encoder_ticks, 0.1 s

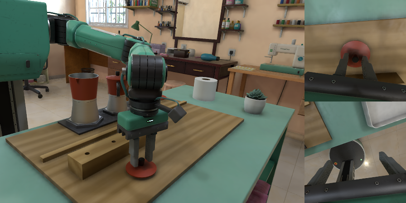R joints 108 53 -80 133 -65 100 -97, 380 -198 266, 1 0 -100, 0 -100 0, 110. L joints 80 19 -81 58 -101 90 -148, 758 153 46, 0 0 -100, -9 -100 0, 31. Torso joints 595. Base. Camera 1099 -144 337, -69 65 -31, 67 74 6
3281,2645,1139,3559,1305,3185,949,110,2964,2268,1129,2706,899,3077,369,31,595,0,0,2048

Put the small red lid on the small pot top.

3281,2645,1139,3559,1305,3185,949,110,2963,2271,1130,2711,897,3073,371,10,595,0,0,2048
